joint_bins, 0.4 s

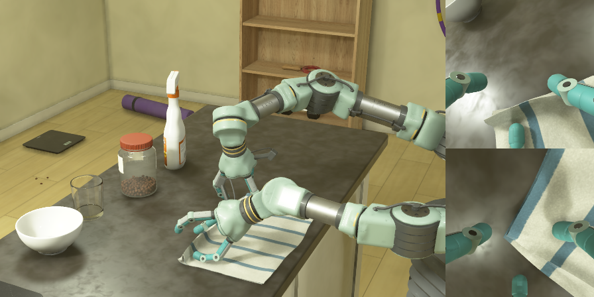R joints 113 33 -125 60 -114 124 113, 557 -387 28, -25 -24 -94, 68 64 -34, 71, tips 0 -40 147, 39 23 146, -39 22 146. L joints 89 -9 -87 44 -128 46 -74, 752 -188 39, 68 -48 -56, -58 -82 0, 67, tips 0 41 147, 39 -23 146, -31 -22 144. Torso joints 254. Camera 1129 1118 833, -30 -87 -39, -95 33 0

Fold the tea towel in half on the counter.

143 119 119 119 127 134 87 117 128 128 128 128 128 128 128 128 128 146 119 130 119 134 154 144 134 128 128 128 128 128 128 126 129 130 128
